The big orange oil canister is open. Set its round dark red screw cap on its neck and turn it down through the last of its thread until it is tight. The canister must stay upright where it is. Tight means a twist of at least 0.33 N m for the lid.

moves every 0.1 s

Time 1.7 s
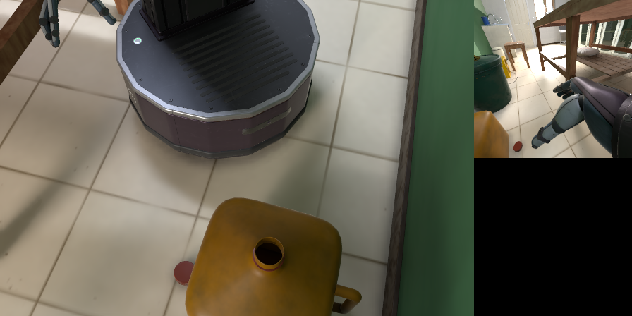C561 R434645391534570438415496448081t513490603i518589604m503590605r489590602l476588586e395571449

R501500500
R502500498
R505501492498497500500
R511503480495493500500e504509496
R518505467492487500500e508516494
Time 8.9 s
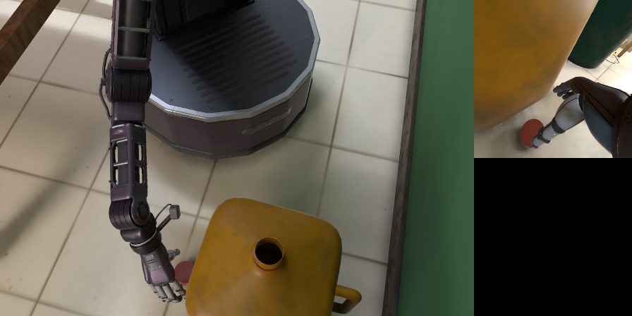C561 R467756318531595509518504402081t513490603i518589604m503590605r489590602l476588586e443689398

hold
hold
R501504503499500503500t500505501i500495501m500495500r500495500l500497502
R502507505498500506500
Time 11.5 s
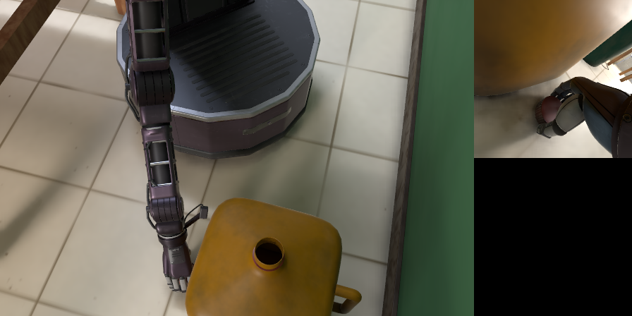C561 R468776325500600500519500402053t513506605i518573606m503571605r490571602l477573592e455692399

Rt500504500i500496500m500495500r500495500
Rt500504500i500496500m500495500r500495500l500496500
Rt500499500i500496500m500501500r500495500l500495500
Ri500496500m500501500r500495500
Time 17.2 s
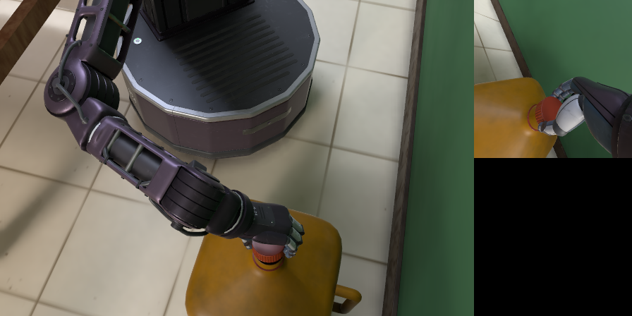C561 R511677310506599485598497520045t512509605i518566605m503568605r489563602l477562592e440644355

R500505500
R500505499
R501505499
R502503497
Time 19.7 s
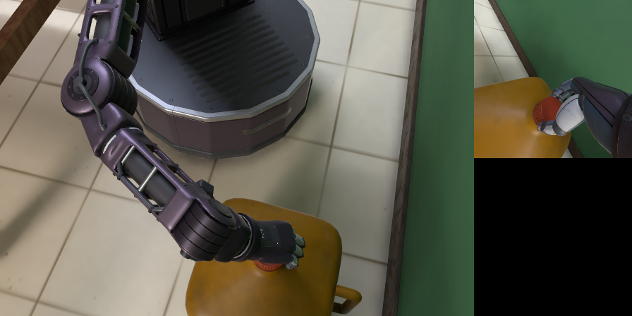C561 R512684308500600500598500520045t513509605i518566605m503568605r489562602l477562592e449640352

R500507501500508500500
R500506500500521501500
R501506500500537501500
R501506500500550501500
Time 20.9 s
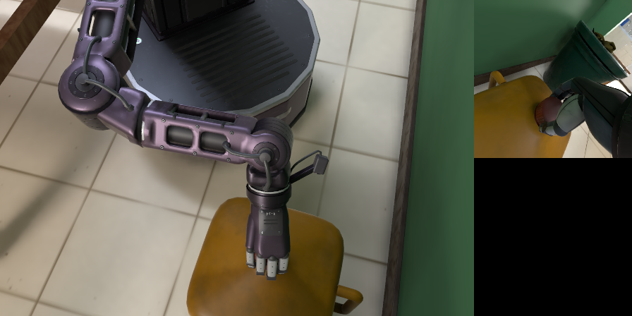C561 R515684307503600501493501400045t510509604i518566605m503568605r489563602l477562592e448638352

R495510498499558502500t505536490i498482496m501487497r502495500
R488507496499552504500
R490505496499541503500
R494505498500530501500m501490499r500496500
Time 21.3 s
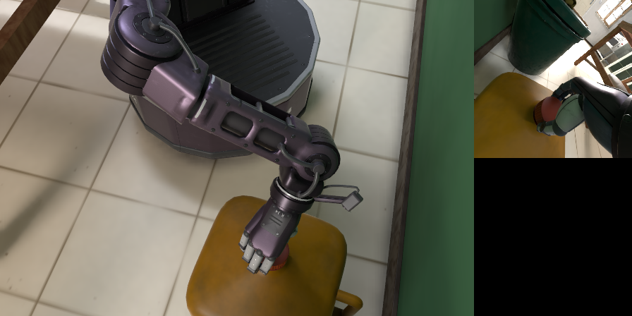C561 R513684306500600499437500423046t514508605i517565605m503567604r490561602l477562592e469614350

R497506500500519501500
R497506500500510501500
R498506501
hold
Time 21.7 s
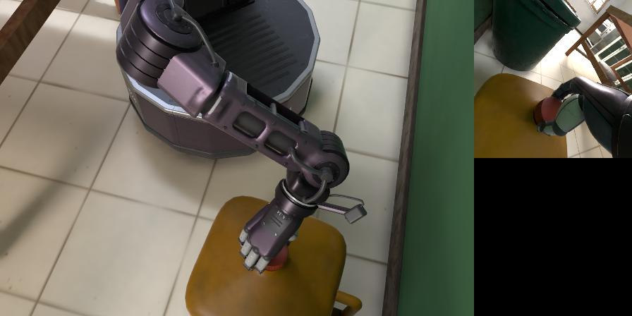C561 R513684306500600499427500431046t514508605i517565605m504567605r490561602l477562592e475611351

hold
R499501500t500527495i500488498m500493499r501497499
Rt500508500i500496500m500498500r500499500e502497501
R498501501t500499500i500501500m500501500r500501500l500501500
R499500501t500497500i499503500m500503500r500504500l500504500e503493502
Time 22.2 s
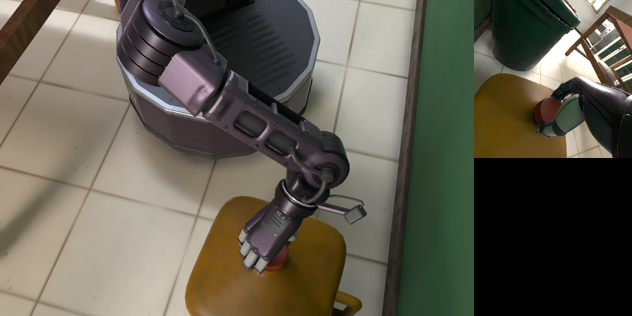C561 R512684306500600500427500431050t515505605i517567605m504568605r490562602l477563592e475610351

Rt500495499i499506500m500506500r500506500l500507500e505493502
R500498501500498500500t499492499i500512500m500510500r500516500l500515499
R501498501500486500500t498495500i501509500m500507500r500513500
R501498501500472500500t499499500
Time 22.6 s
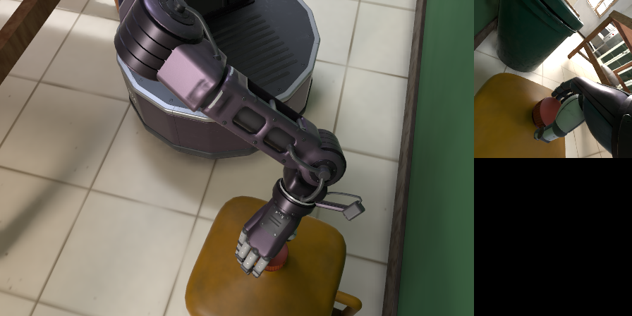C561 R512684306500600500431500428066t514498604i517577605m504576605r490576603l477577591e475608351

R501499502500455500500t499502501i501500500
R501500503500445500500t500503500e447501496
R501500504501439500500e434517497
R501500503500438500500t500501500e437522500
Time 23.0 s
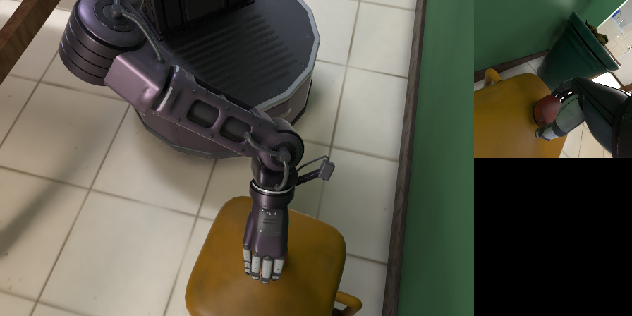C561 R513684307499600501490500401063t513501604i518577605m504577605r490578602l477577591e458608350

R500498503500439499500
R499499503500440499500e459510506
R499499503500447499500
R498499501500454499500
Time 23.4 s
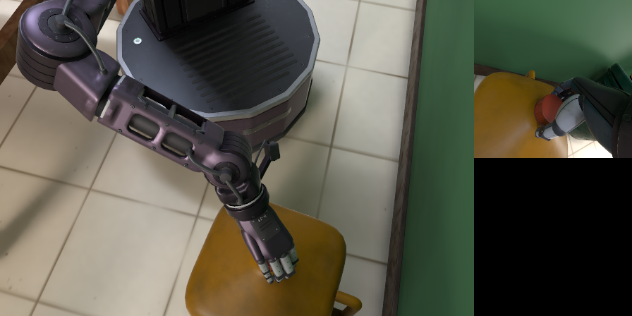C561 R513684308499600500562501421063t513501604i518577605m504577605r490578602l477577591e442612351

R499498500500460499500
R499498500500461499500e491521501
R500499500500460500500
R499500501500459500500
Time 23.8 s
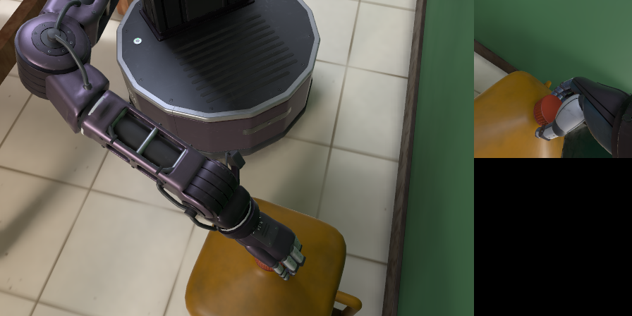C561 R512684308499600500595501468063t513501604i518577605m504577605r490578602l477577591e439618352

R499499501500458499500e509539500
R499499502500460499500
R498500501500469499500
R500499501
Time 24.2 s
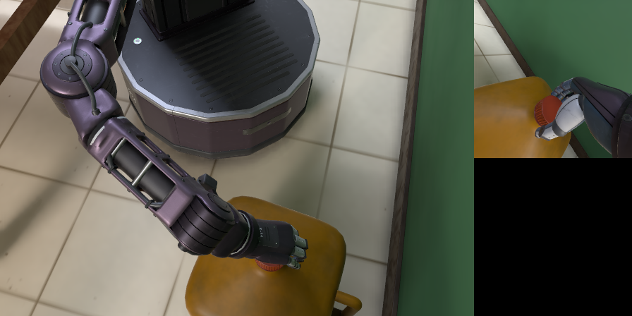C561 R512684308500600500599500513063t513501604i518577605m504577605r490578602l477577591e445629351

hold
hold
hold
Rt500505500i500495500m500495500r500496500l500495501
Rl500495501
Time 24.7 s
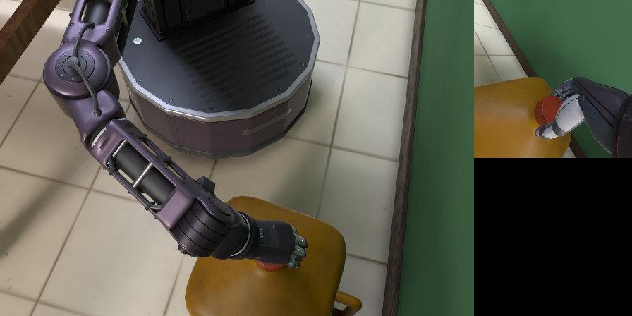C561 R512684308500600500599500514058t513503605i518574605m504574605r490576602l477573592e446630351

Rt500505500i500495500m500495500r500496500l500495500
Rt500505500i500495500m499500500r500496500l499499499
Rt500505500i500495500m500501500r500496500l499501499
Rt500505500i500501500r500495500l499503498
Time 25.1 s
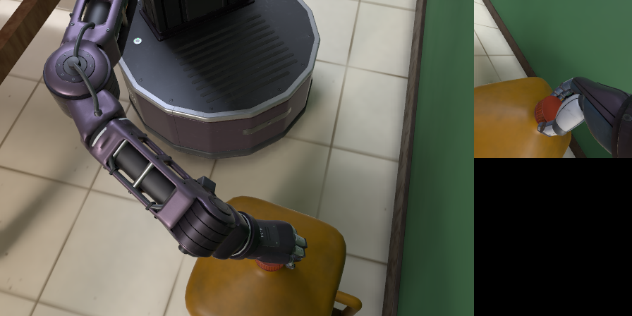C561 R512684308500600500599500514051t513509605i518571605m503574605r490571602l478568594e446630351

Rt500504500i500501500r500495500l499503498
R500501501t500507500i500495500m500498500r500497500l499501498
R501503501t501519497i499487499m500494499r500497499
R500506501t502531492i499481498m500490499r500495499
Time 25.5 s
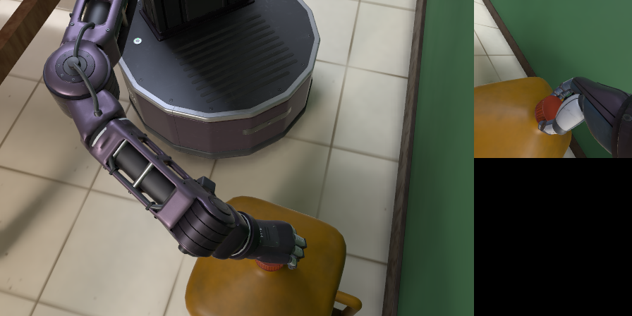C561 R512684309500600500599500514048t513511605i518570605m503573605r490568602l477568592e446630351

R500508500t502533490i499481497r500495499
Rt502534489i499479496m500489498l500498500
Rr501495500
hold
R500507500500503501500
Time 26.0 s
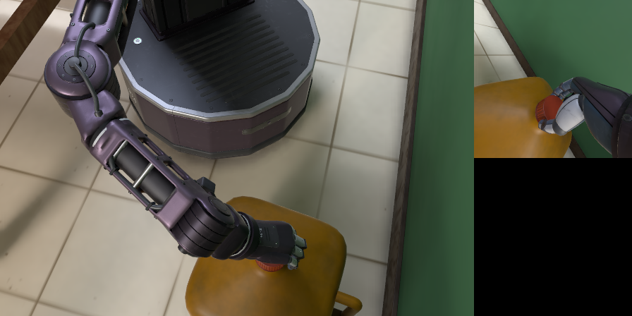C561 R512684308501600500599500514045t514513604i518569605m503572605r489567602l477566592e446630351

R500508500500515501500
R500508500500530501500
R500508499500547502500
R500508499498554502500
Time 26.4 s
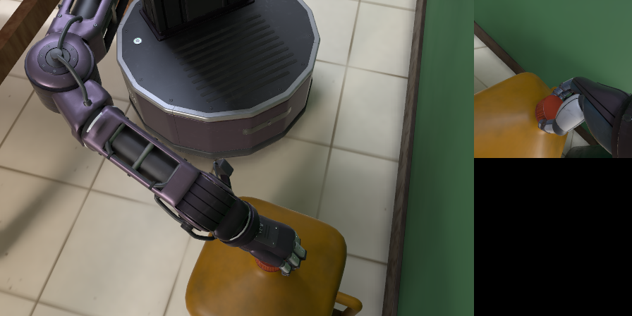C561 R512684308499600499598501481045t514513604i518569605m503572605r490567602l477566592e440628352

R499509499496556502500
R500508499500562500500t499534490m501490499r500495499
R501508498502569498500
R500508497501569497500
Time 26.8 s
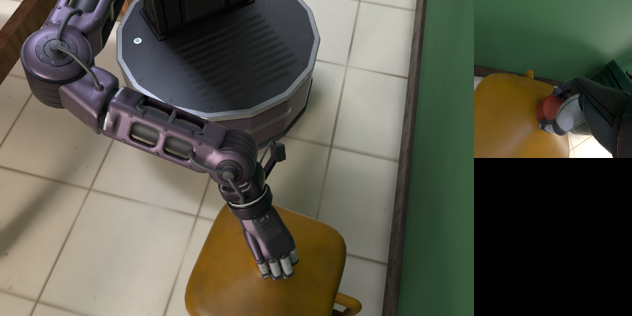C561 R513685308499600500557501418045t514513604i518569605m504572605r489566602l477566592e440624352

R499508497499558499500
R498508498499544500500
R498508500500526501500
hold
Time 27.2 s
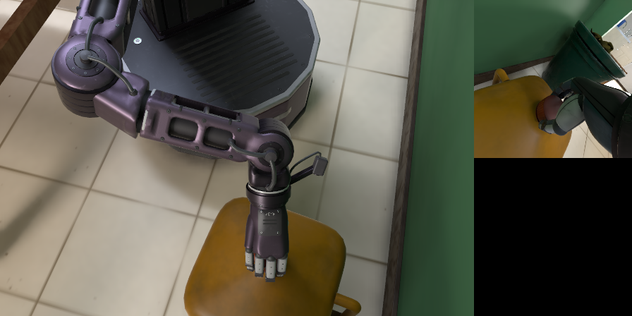C561 R513685307501600499498499400046t513512604i518569605m504572605r489566602l477566592e449626350

hold
hold
R498508500501505501500
R498509500501512501500
R497509500501518501500
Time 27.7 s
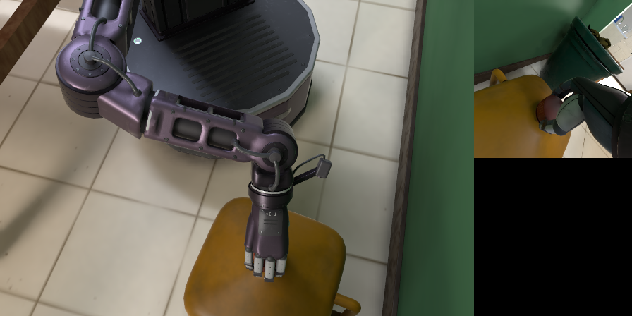C561 R514685307501600499492499400046t512512604i518569605m504572605r489567602l477566592e451627350

R497510500500520501500
R497510501500521501500
R497509501501521501500
R497509501501521501500t506534490i498481497r501496500
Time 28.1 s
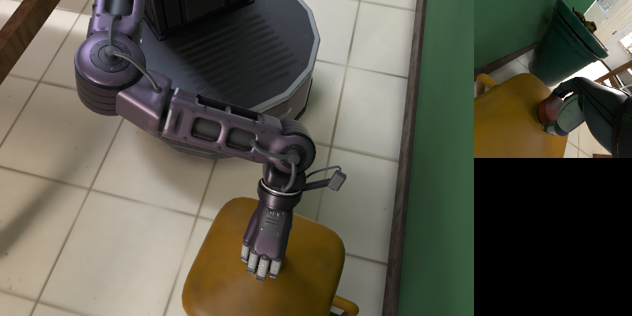C561 R513685306500600499467499405045t507513604i519568605m504573605r489568602l477566592e458623349

R498509501501521501500
R498509501501517501500t510533490
hold
R498509502t513533490m499488498
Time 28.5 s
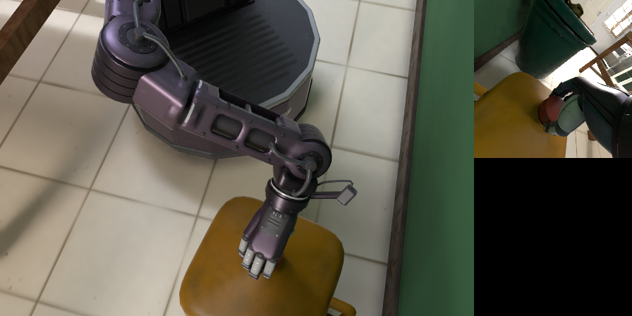C561 R513685306500600499450499414045t505513603i520568605m505573605r490570602l477566592e465617349

hold
hold
Rt514533490m499488499r500494499e503501500
R499509502501497500500e501497500
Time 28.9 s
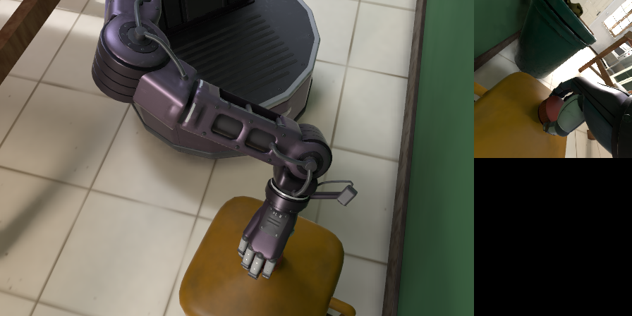C561 R513685306500600499450499414045t506513603i520568605m504573605r489570602l477566592e465617349

R500509502501487500500e496491500
R500509503501483500500e492491500
R500509502501488500500
hold
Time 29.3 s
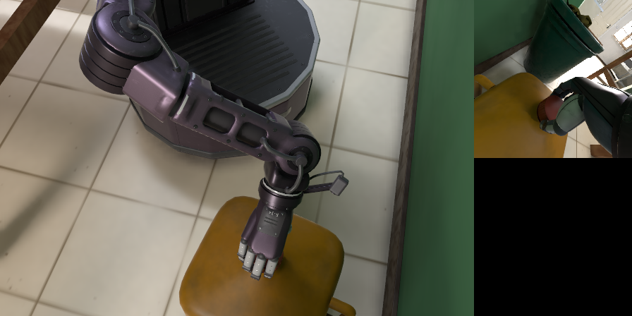C561 R512685306500600499464499407045t512513604i518569605m503573605r489568602l477566592e463613349

R501509501t504533490r501496500
hold
R501508502t503527493i499485498m500491499
R501506501t501511499i500494500m500496500r500499500
R501503501t501499500i500501500m500501500r500501500l500501500
R501501501t501497500i500503500m500503500r500503500l500503500
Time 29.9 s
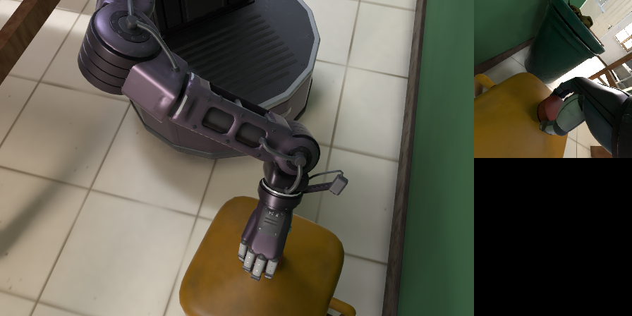C561 R513685306500600499465499406048t512511604i518571605m503574605r488569602l477567592e463612349

R501500501t501496500i500504500m500504500r500505500l500504500
R501498501t501484500i500513500m501513500r501510500l500513498
R500497501t500487500i500510500m501510500r501512500
R500492501t500492500i499504500m501503500r501507500l500508498
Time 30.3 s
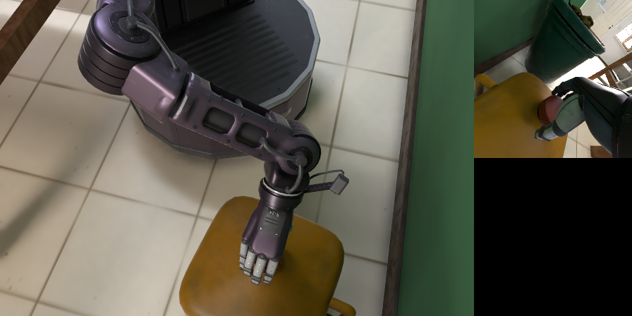C561 R513685307500600500465500406073t512498604i518582605m503585605r489580602l477580590e462612349

R500486501t500499500m500495500r501502500
R500477502499499500500e496480503
R499470503498497500500i500499500e495474504
R497468508495493499500e487473505
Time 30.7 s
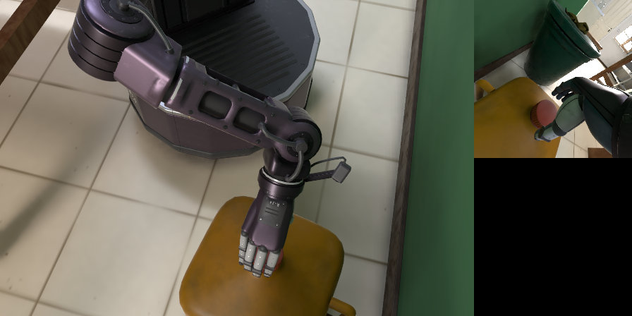C561 R513677307500600498466498406070t512498604i517580605m503580605r490581602l477581590e461606350

R494471513493489499500
R492475518490486498500
R492478520489485498500
R492480521488485498500
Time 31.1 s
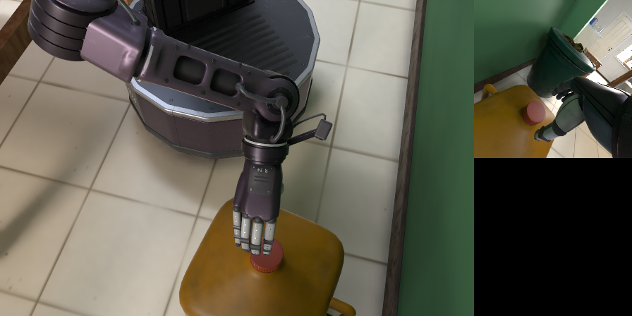C561 R510667313504599485484486402069t512498604i518580605m503580605r490581602l477581589e451599352

R491481521489485498500
R492483519490486498500
R493485516491488498500
R495489513493490498500
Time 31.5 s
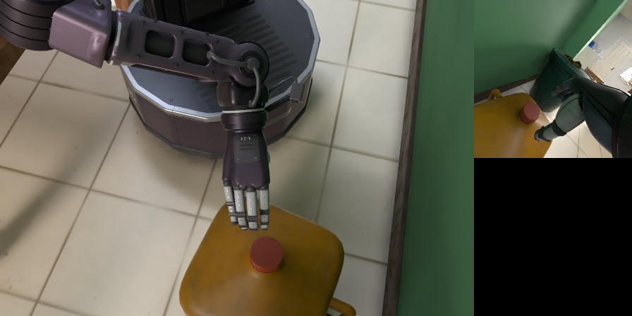C561 R507660320511596473501473404069t512498604i518580605m503580605r490581602l477581589e441598355

R496491510494492499500
R498495506
R499497503
hold
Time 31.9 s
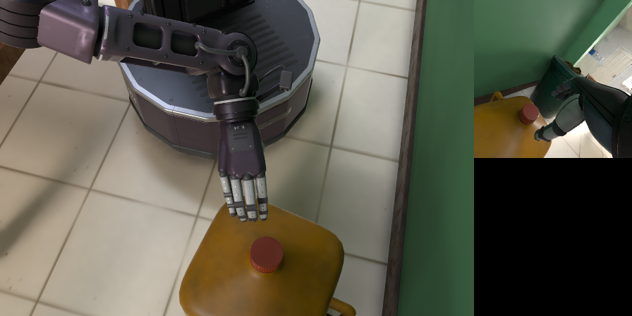C561 R506658321513595470506469405069t512498604i518580605m503580605r490581602l477581589e436598356

hold
hold
hold
hold
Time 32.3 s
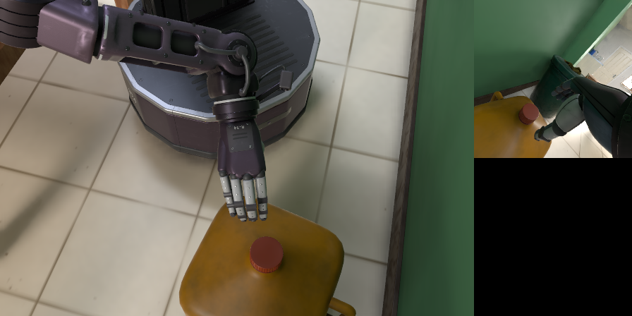C561 R506658321513595470506470405069t512498604i518580605m503580605r490581602l477581589e436598356

hold
hold
hold
hold
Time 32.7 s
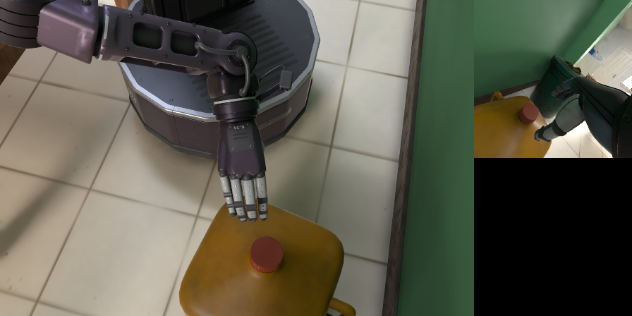C561 R506658321513595470505470405069t512498604i518580605m503580605r490581602l477581589e436598356

done
